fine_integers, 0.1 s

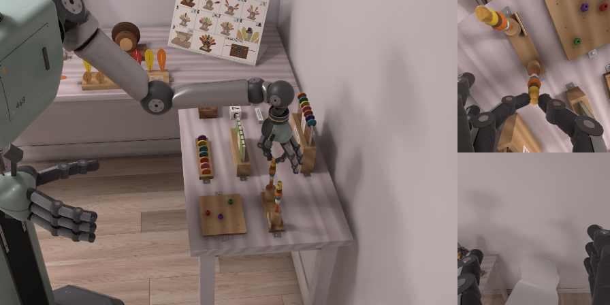R 477 -345 651, 89 43 -18, 44 -90 2, 126, tips 0 -75 145, 23 74 147, 0 74 147, -23 74 147. L 640 389 187, 0 0 -100, -99 12 0, 7, tips 0 14 144, 23 -79 144, 0 -11 146, -23 -78 145. Base. Camera 899 -936 1334, -22 73 -64, 95 31 3
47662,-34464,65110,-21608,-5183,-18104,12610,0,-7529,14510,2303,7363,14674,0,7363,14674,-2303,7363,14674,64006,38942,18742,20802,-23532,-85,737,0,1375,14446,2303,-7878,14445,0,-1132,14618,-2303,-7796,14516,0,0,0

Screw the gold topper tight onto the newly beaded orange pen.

47641,-34487,65117,-21604,-5194,-18118,12610,0,-7528,14510,2303,7360,14675,0,7360,14675,-2303,7360,14675,64012,38888,18774,16310,-26810,-34,0,0,1226,14396,2303,-7846,14458,0,-833,14569,-2303,-7838,14493,7,-7,-4
